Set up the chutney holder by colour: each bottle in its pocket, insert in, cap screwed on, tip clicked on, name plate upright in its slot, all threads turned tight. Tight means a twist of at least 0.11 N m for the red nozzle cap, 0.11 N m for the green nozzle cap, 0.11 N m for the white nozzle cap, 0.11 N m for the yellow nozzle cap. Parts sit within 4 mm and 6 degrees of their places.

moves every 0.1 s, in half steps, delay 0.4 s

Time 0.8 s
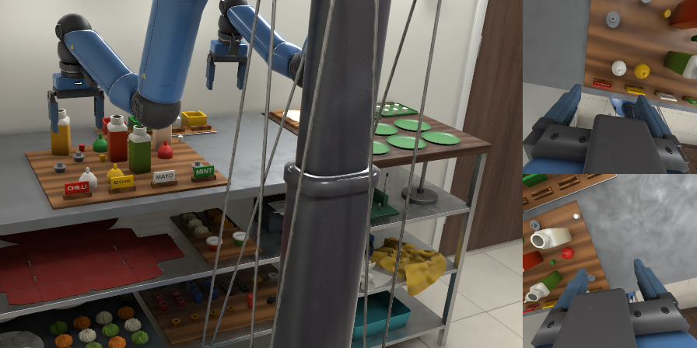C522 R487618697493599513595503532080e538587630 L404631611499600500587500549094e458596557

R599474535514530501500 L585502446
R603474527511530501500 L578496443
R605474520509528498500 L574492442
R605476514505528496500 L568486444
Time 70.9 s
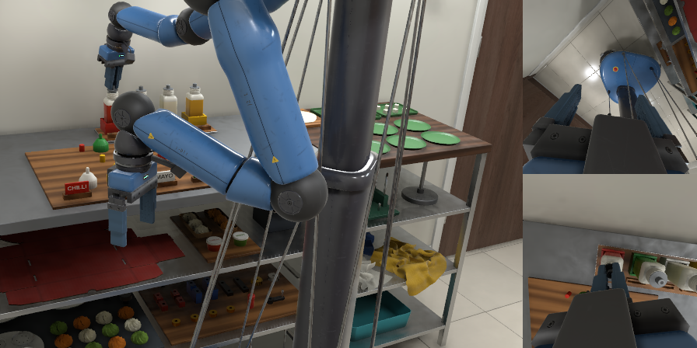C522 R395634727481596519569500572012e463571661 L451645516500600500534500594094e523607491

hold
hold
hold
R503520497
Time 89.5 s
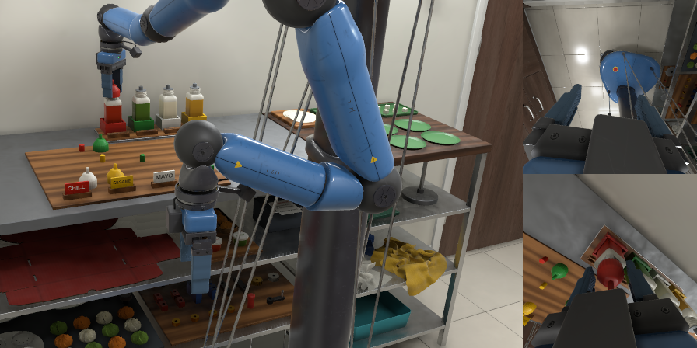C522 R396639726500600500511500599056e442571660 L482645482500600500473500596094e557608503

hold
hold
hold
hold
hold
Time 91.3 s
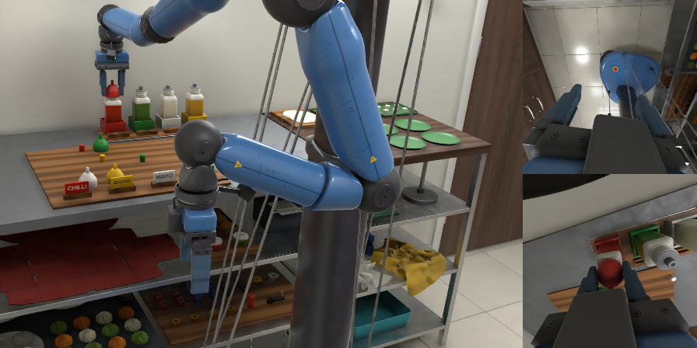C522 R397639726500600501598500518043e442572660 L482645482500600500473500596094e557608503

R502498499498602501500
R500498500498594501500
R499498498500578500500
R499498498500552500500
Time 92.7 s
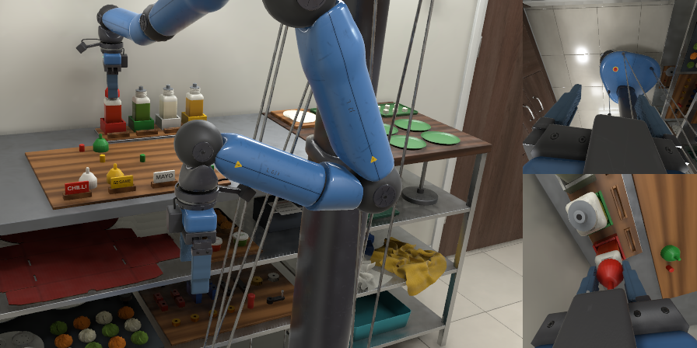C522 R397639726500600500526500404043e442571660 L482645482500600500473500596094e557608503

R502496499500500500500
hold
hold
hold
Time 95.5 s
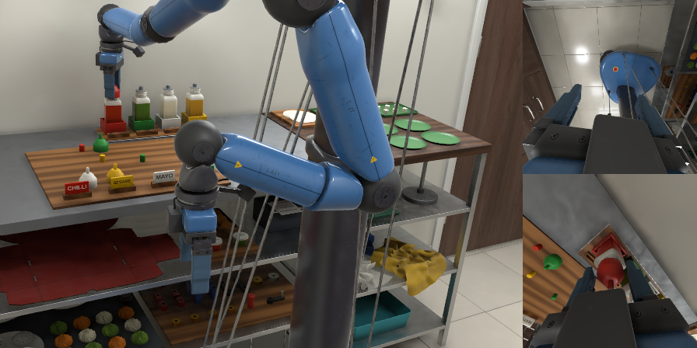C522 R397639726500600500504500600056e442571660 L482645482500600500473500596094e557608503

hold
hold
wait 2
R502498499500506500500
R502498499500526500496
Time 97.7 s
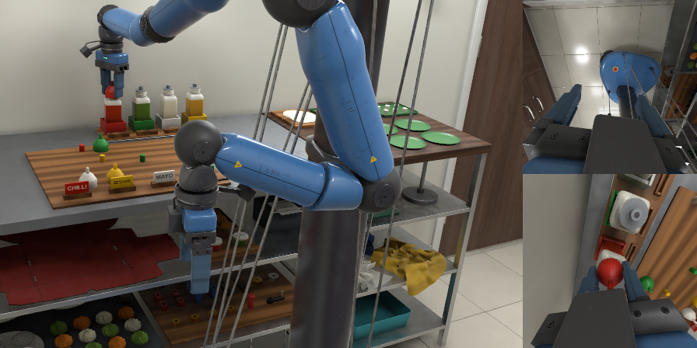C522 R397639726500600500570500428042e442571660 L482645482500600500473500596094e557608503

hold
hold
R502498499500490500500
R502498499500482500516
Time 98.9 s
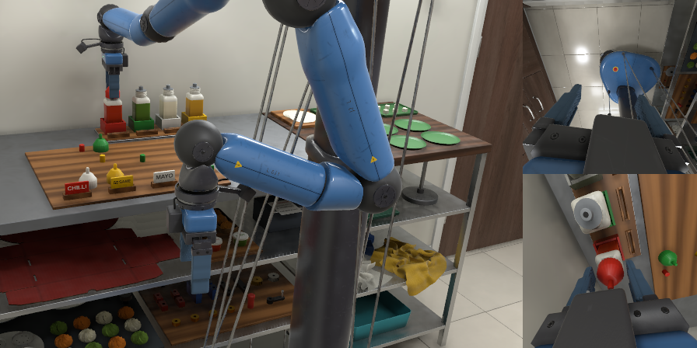C522 R397639726500600500535500406059e442571660 L482645482500600500473500596094e557608503

R496440485500472500500
R490432469501448502500
R488446451503432500500
R489468439503422500504
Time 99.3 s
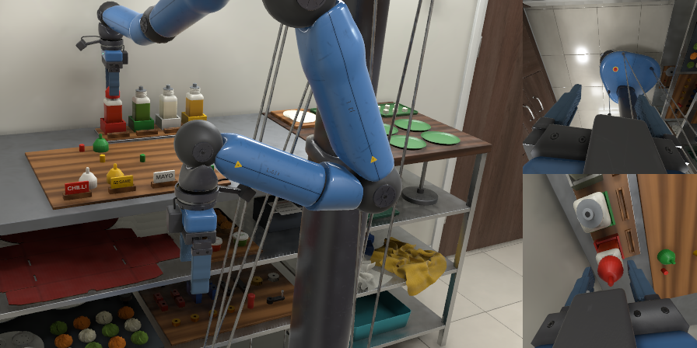C522 R397634726500600500536500407059e442572660 L482645482500600500473500596094e557608503

R491488435503416500500
R492504437502416499500
R497518440502416499500
R499524446502416499500
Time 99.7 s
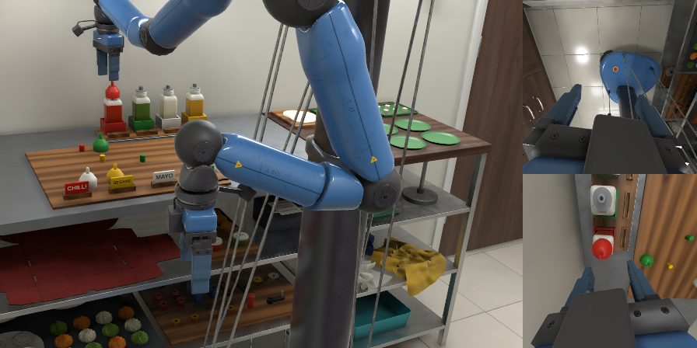C522 R394623716499600502575503434059e443581653 L482645482500600500473500596094e557608503

R503530451500416497500
R505534452500416497500
R506538454500416497500
R504542455500416497500
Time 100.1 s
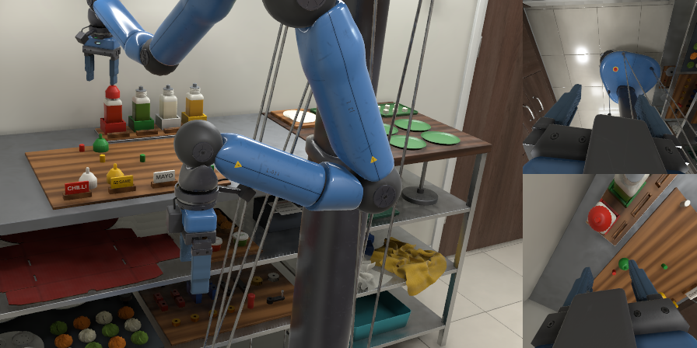C522 R393626703497600503600503493063e445591644 L482645482500600500473500596094e557608503

R506546456500416497500
R508552460499416496500
R508560462499420496500
R507566468497426497500
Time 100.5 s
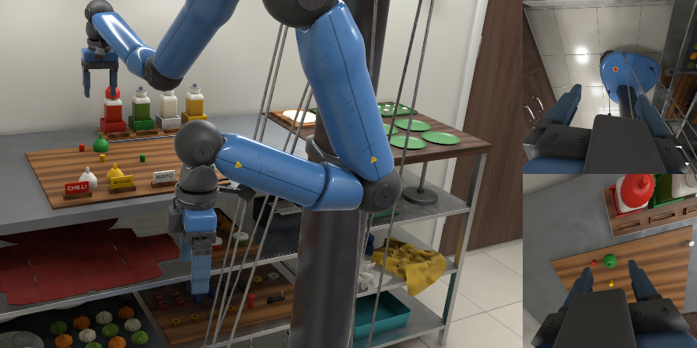C522 R394634693498600502584501554063e449598636 L482645482500600500473500596094e557608503

R506560479499446498500
R504544489500470500500
R502522496500486500500
hold
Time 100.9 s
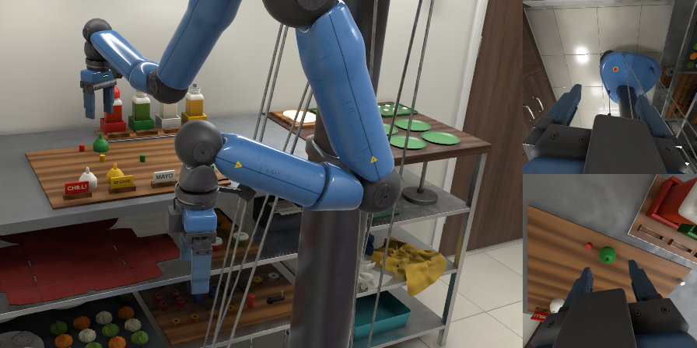C522 R396647684500600500538500593063e452603629 L482645482500600500473500596094e557608503

R500500500
hold
hold
hold
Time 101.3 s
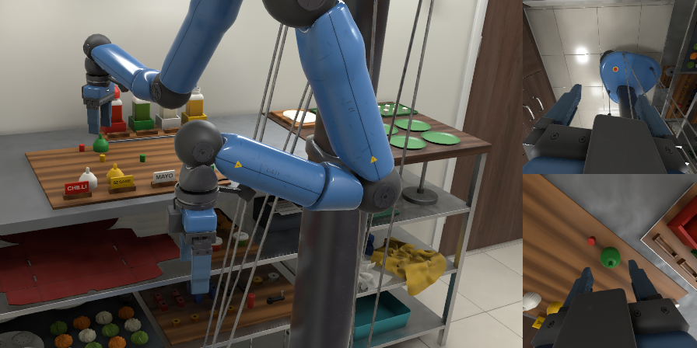C522 R397653683500600500524500597063e454605628 L482645482500600500473500596094e557608503

R498512501
R498526501
R500536503
R501542502
R500542500
R500538500
R500526500
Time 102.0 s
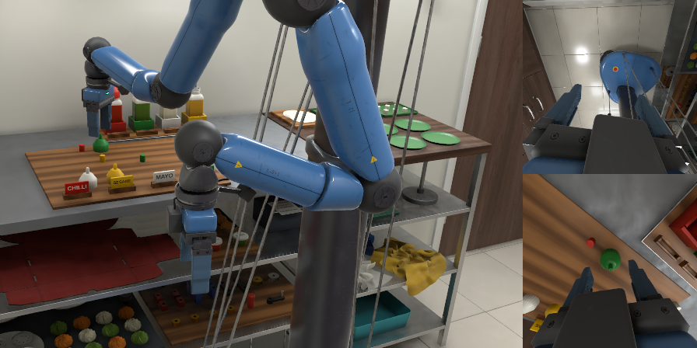C522 R396657683500600500524500597063e454605628 L482645482500600500473500596094e557608503

R500516500500500500477
hold
hold
hold
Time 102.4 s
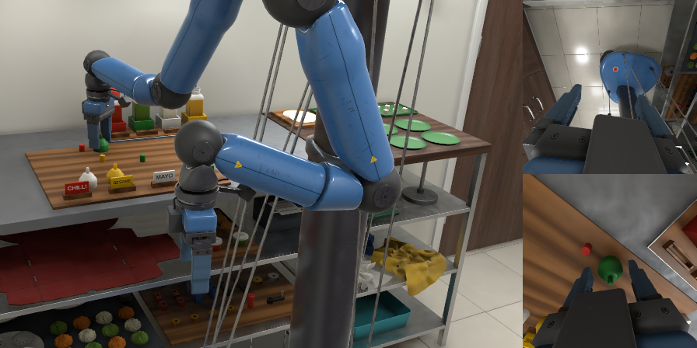C522 R396666683500600500524500597063e454605628 L482645482500600500473500596094e557608503

hold
hold
R500496500
R501480502500496500496
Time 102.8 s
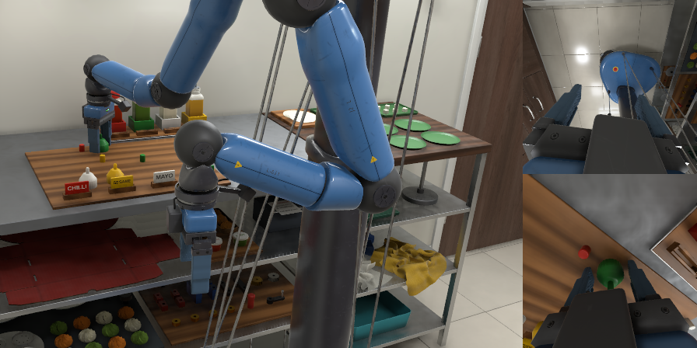C522 R396667683500600500524500597046e454605628 L482645482500600500473500596094e557608503

R502456506500490500500
R503428523500474500500
R506406542500456500500
R512398558500440500500
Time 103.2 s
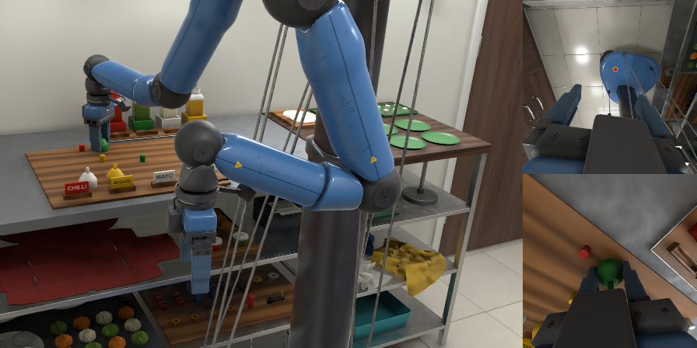C522 R396667683500600500523500597043e454605628 L482645482500600500473500596094e557608503

R515400568500430500500
R517408577502424499500
R522414583502420499500
R528422591502420499500
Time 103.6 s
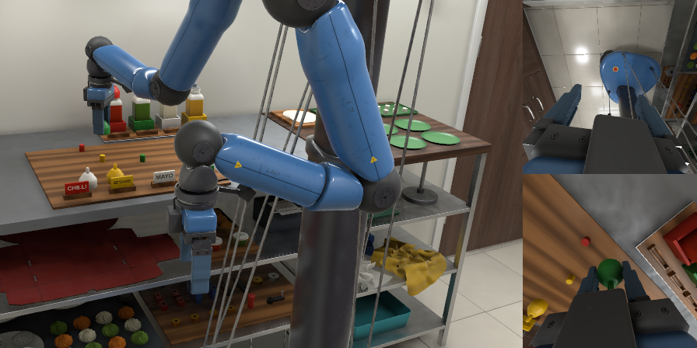C522 R397650690499600500498500600042e452601634 L482645481500600500473500596094e557608503

R533432597500420500500
R543452599500424500500
R552476600502432499500
R553508586502444499500
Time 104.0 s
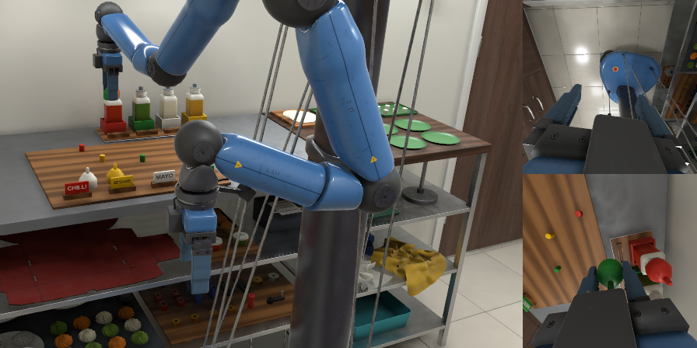C522 R402630707499600501443499582042e449590648 L482645482500600500473500596094e557608503

R545534564500458500500
R528546534500476500500
R509540511
R500524500503498500500
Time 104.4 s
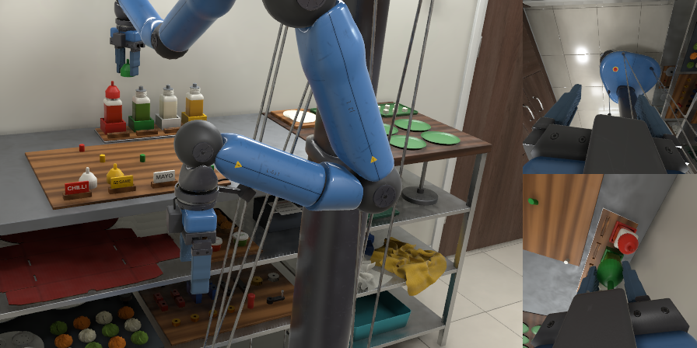C522 R411621729500600500409500541042e451576662 L482645482500600500473500596094e557608503

hold
R499502498
hold
hold
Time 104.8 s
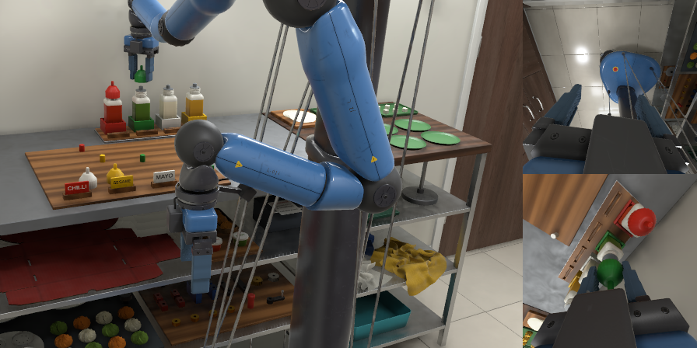C522 R417630736500600499404500527042e453574664 L483645482500600500473500596094e557608503

R500508497499500498500
R500516497
R500522500
R500524500
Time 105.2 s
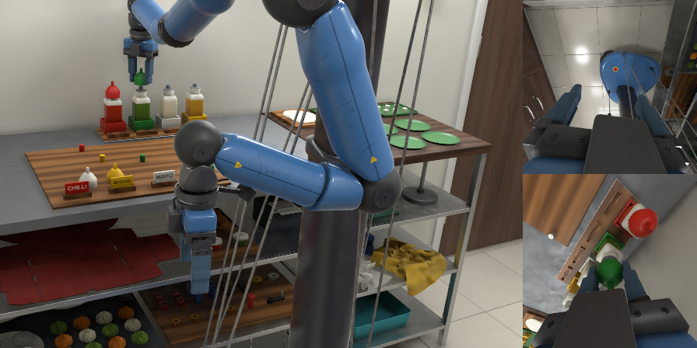C522 R416630736500600500404500526042e453574664 L482645482500600500473500596094e557608503

R500524500
R500520500
R500512500
R500508500500504500500
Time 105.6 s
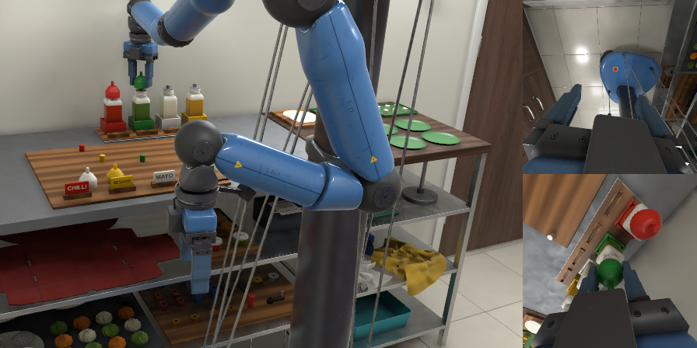C522 R416634736501600500404501526042e452574664 L482645482500600500473500596094e557608503

R500504500500526500500
R500504500500552500500
R500504500500578500500
R500504500500596500500
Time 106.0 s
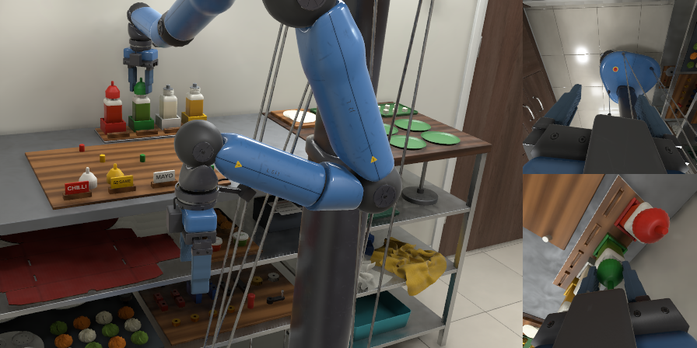C522 R416638736500600500404501527042e452574665 L482645482500600500473500596094e557608503

R500504500500604500500
R500504500500606500500
R500504500500606500500
R502504499498604501500
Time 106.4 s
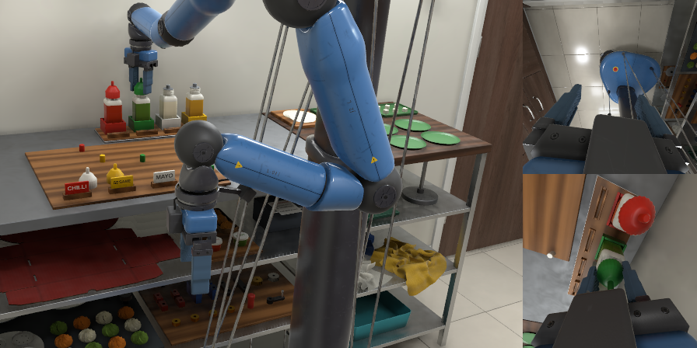C522 R416638735500600500425500566042e452574664 L482645481500600500473500596094e557608503

R502504499498604501500
R502504499500606500500
R499504498500606500500
R500504497498606501500
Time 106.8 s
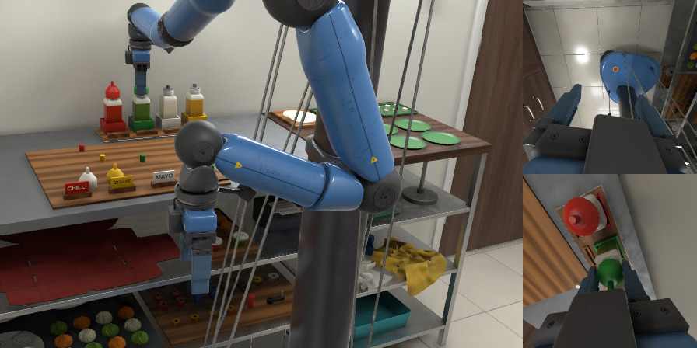C522 R416638736500600500495500600042e452574664 L482645481500600500473500596094e557608503

R500504497498604501500
R500504497498604501500
R499504498498606501500
R499504498498606501500
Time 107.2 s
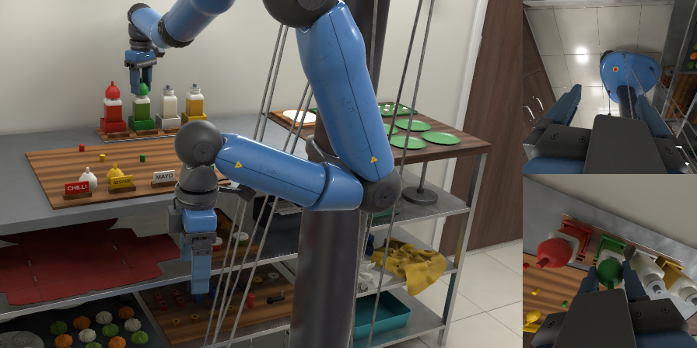C522 R416638736500600501567500574042e452575664 L482645482500600500473500596094e557608503

R499504498498604501500
R499504498500604500500
R499504498500606500500
R499504498500606500500
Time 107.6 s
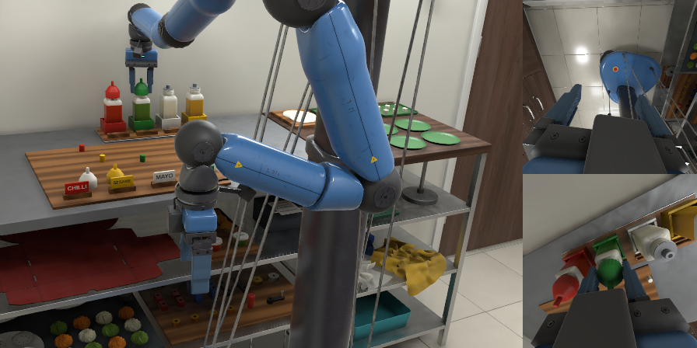C522 R417638736500600501600500504042e452574664 L483645482500600500473500596094e557608503

R499504498501606502500
R499504498501602502500
R499504498498586501500
R500504500498568501500
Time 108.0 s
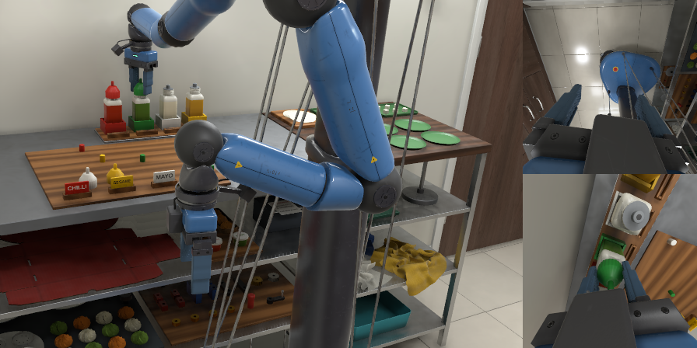C522 R417638736500600501573500432042e452574664 L483645482500600500473500596094e557608503

R500504500500538500500
R499504498500514500500
hold
R497502500500500500500
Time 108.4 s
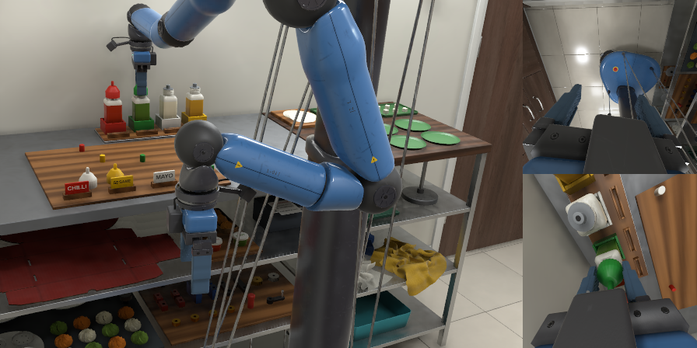C522 R417639736500600500513500401042e452574665 L483645481500600500473500596094e557608503

R497502500500500500513
hold
R500504500
hold
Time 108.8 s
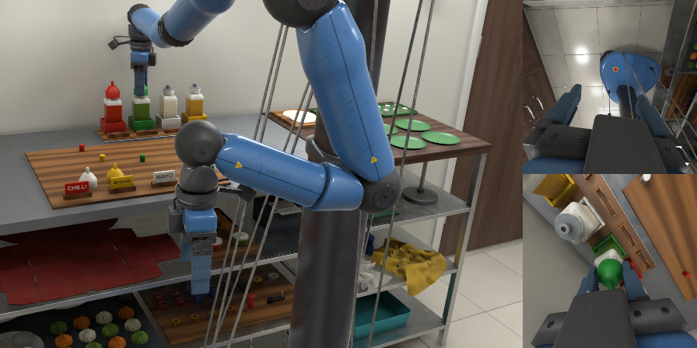C522 R417639736501600500501500400042e452574664 L483645482500600500473500596094e557608503

hold
hold
R500498500500494500500
R500498500500468500500
R500498500500440500500
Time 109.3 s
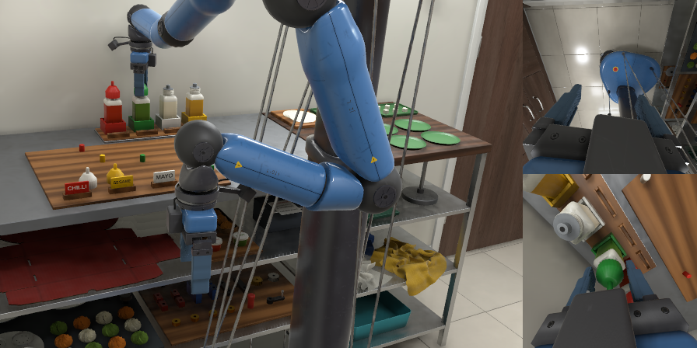C522 R416639736501600500501500400055e452574664 L482645482500600500473500596094e557608503

R500498500500414500500
R500500500500398500500
R500500500500392500500
R500500500500392500500
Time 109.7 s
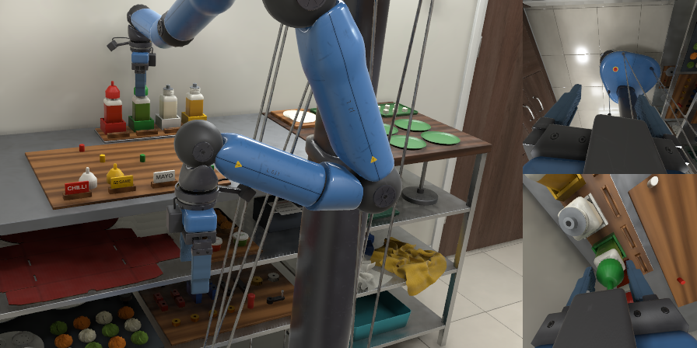C522 R416639736500600500525500403055e452574664 L482645482500600500473500596094e557608503

R500500500500392500500
R502500499500392500500
R502498499500390500500
R499498498500390500500
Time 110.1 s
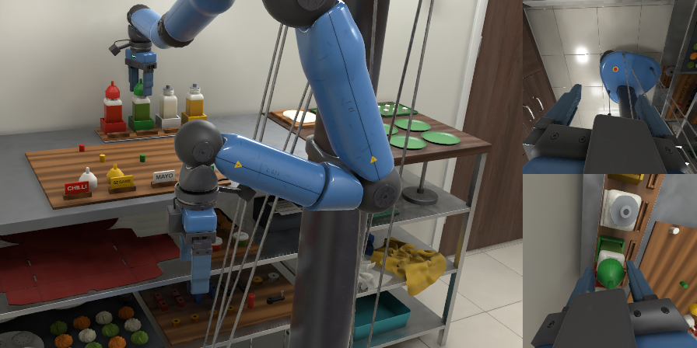C522 R416639736500600501587500450055e452574664 L482645482500600500473500596094e557608503

R499500498500392500500
R500500500499392498500
R500500500499392498500
R500498500500394500500
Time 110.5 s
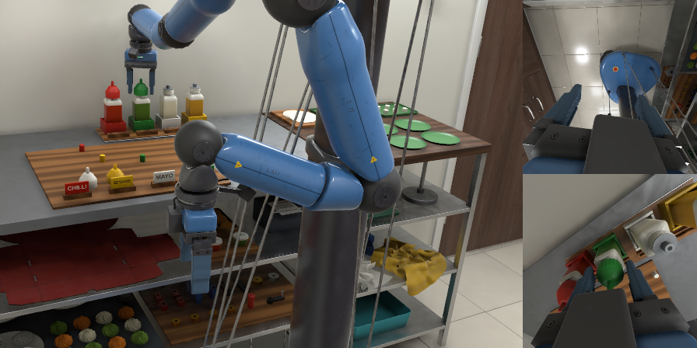C522 R416639736499600501595500531055e453575664 L482645482500600500473500596094e557608503

R500500500500406500500
R500500500500424500500
R500498500500456500500
hold
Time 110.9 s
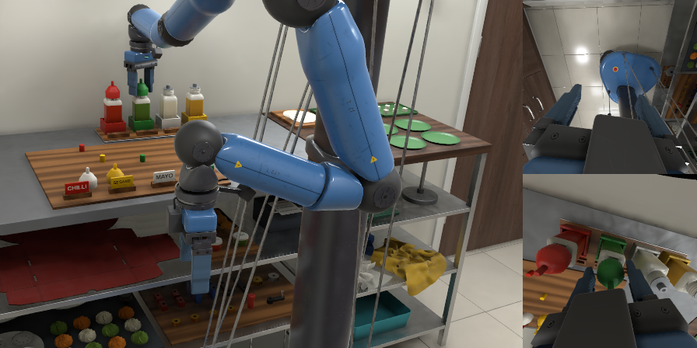C522 R416639736500600500543500590055e452574664 L482645482500600500473500596094e557608503

hold
R500500500500500500484
hold
hold
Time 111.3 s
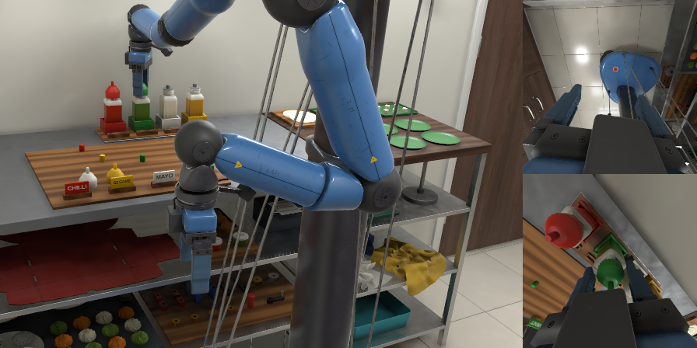C522 R416639736500600500508500600055e452574665 L482645482500600500473500596094e557608503

hold
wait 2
R500498500500504500500
R500498500500526500500
R500498500500552500500
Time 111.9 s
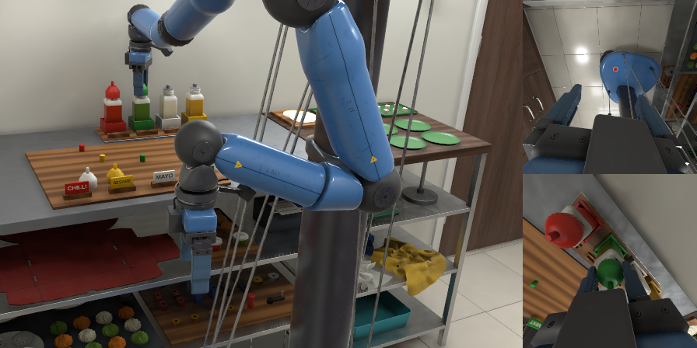C522 R416639736500600500508500600043e452574665 L482645482500600500473500596094e557608503

R502500499500576500500
R502500499500594500500
R502500499500602500500
R502500499500602500500
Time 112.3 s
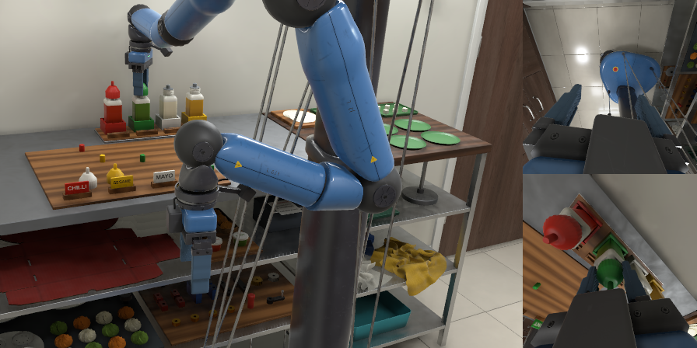C522 R416639736500600499522501598043e452574665 L482645482500600500473500596094e557608503

R500500497500602500500
R499500498500602500500
R499500498500602500500
R502500499500602500500
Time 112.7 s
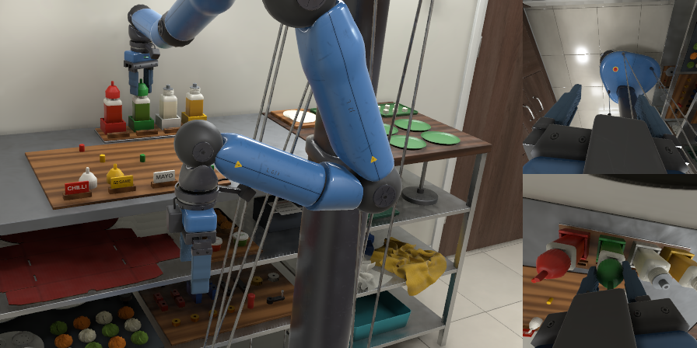C522 R416639736500600500580500560043e453574664 L482645482500600500473500596094e557608503

R502500499500602500500
R500500500498602501500
R500500500498602501500
R500498497500600500500
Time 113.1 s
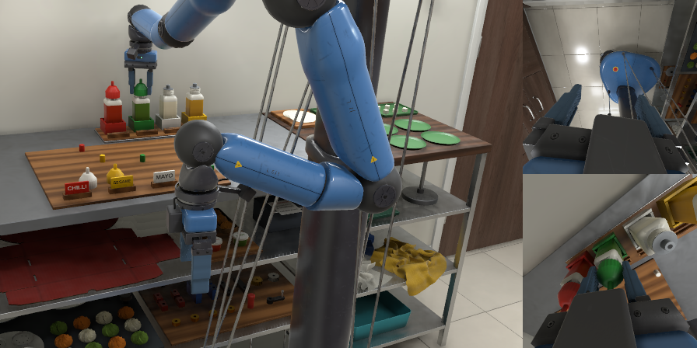C522 R416639736500600501599500487043e453575664 L482645482500600500473500596094e557608503

R500498497500584500500
R499498498500564500500
R499498498498536501500
R500498500498512501500
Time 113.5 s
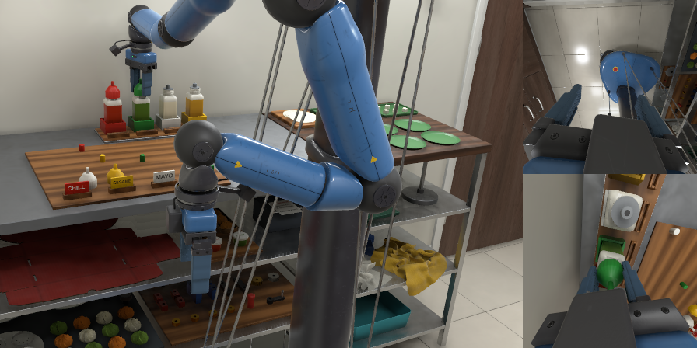C522 R417639736500600501561501421043e453575664 L482645482500600500473500596094e557608503

hold
hold
R500498497500500500513
hold
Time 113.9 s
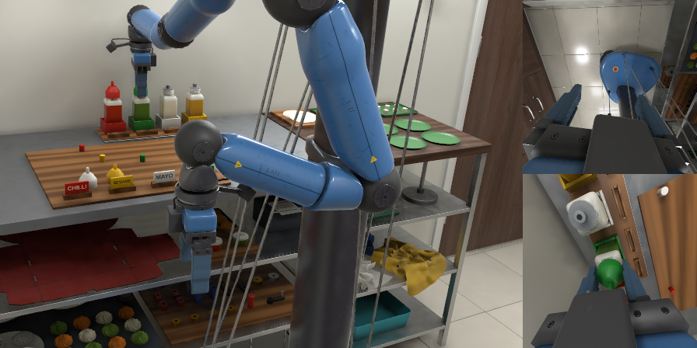C522 R416639736500600501526501403043e452574664 L482645482500600500473500596094e557608503

hold
hold
hold
hold
